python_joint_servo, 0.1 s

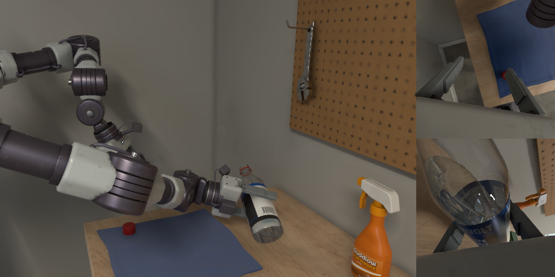R joints 66 10 -103 60 14 -72 -151, 782 -122 89, 90 -36 -26, 9 -42 90, 71. L joints 101 29 -109 131 -70 -31 159, 491 106 129, 47 -14 -87, -47 -88 -11, 90. Torso joints 799. Camera 304 -829 517, 38 88 -28, 92 -40 0
right.servo_j([1.160, 0.183, -1.805, 1.048, 0.250, -1.254, -2.635])
right.gripper.move(0.071)
left.servo_j([1.758, 0.501, -1.904, 2.279, -1.221, -0.541, 2.778])
left.gripper.move(0.090)
torso.move(0.799)

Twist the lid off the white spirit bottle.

right.servo_j([1.162, 0.184, -1.805, 1.052, 0.249, -1.258, -2.637])
right.gripper.move(0.067)
left.servo_j([1.762, 0.520, -1.904, 2.285, -1.222, -0.559, 2.768])
left.gripper.move(0.103)
